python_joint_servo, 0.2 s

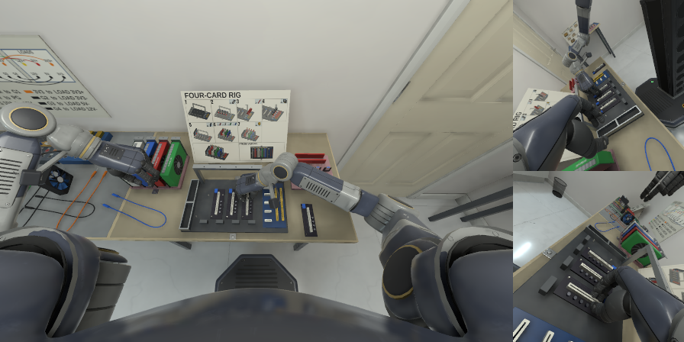R joints 35 45 -92 95 64 -59 -33, 372 35 30, 1 2 -100, 4 100 2, 3, tips 15 38 125, 24 55 126, 7 56 126, -10 42 56, -22 42 51. L joints 86 70 -73 98 109 -102 -74, 345 328 209, 0 -1 -100, 0 100 -1, 23, tips 15 -28 124, 24 -65 125, 6 -66 125, -10 -40 66, -21 -39 60. Torso joints 620. Base. Head 0 57. Camera 99 0 647, 54 0 -84, 0 -100 0
right.servo_j([0.610, 0.788, -1.603, 1.660, 1.120, -1.028, -0.573])
right.gripper.move(0.003)
right.move_thumb(0.015, 0.038, 0.125)
right.move_index(0.024, 0.055, 0.126)
right.move_middle(0.007, 0.056, 0.126)
right.move_ring(-0.010, 0.042, 0.056)
right.move_little(-0.022, 0.042, 0.051)
left.servo_j([1.495, 1.221, -1.267, 1.707, 1.910, -1.772, -1.287])
left.gripper.move(0.023)
left.move_thumb(0.015, -0.028, 0.124)
left.move_index(0.024, -0.065, 0.125)
left.move_middle(0.006, -0.066, 0.125)
left.move_ring(-0.010, -0.040, 0.066)
left.move_little(-0.021, -0.039, 0.060)
torso.move(0.620)
base.move(0.000, 0.000, 0.000)
head.move(-0.001, 0.999)

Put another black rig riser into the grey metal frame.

right.servo_j([0.608, 0.772, -1.616, 1.624, 1.120, -1.010, -0.601])
right.gripper.move(0.000)
right.move_thumb(0.017, 0.056, 0.118)
right.move_index(0.022, 0.047, 0.122)
right.move_middle(0.005, 0.046, 0.121)
right.move_little(-0.021, 0.041, 0.051)
left.servo_j([1.487, 1.224, -1.265, 1.697, 1.912, -1.772, -1.287])
left.move_thumb(0.015, -0.027, 0.125)
left.move_index(0.024, -0.066, 0.125)
left.move_middle(0.006, -0.065, 0.125)
left.move_little(-0.021, -0.039, 0.059)
torso.move(0.618)
head.move(-0.003, 0.998)
